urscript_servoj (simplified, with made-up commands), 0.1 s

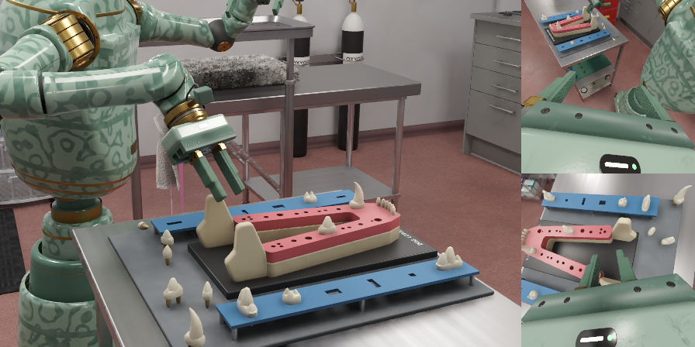R joints 130 102 -119 118 -155 84 39, 441 -582 138, 53 -42 -74, -64 -77 -2, 30. L joints 77 38 -27 102 -99 118 -77, 433 133 342, -18 -82 -54, -96 26 -8, 110. Torso joints 292. Base. Camera 549 -1647 531, -5 94 -32, 100 5 1
right: servoj([2.2661, 1.7850, -2.0854, 2.0587, -2.7099, 1.4591, 0.6748])
right: rq_move(184)
left: servoj([1.3407, 0.6715, -0.4680, 1.7829, -1.7269, 2.0590, -1.3487])
left: rq_move(0)
set_torso([0.292])
set_base([0.000, 0.000, 0.0000])

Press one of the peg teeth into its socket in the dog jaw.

right: servoj([2.1858, 1.9717, -1.9131, 2.1478, -2.5950, 1.4955, 0.4252])
left: servoj([1.3484, 0.6708, -0.4664, 1.7841, -1.7264, 2.0618, -1.3424])
set_torso([0.290])
set_base([0.000, 0.000, -0.0001])
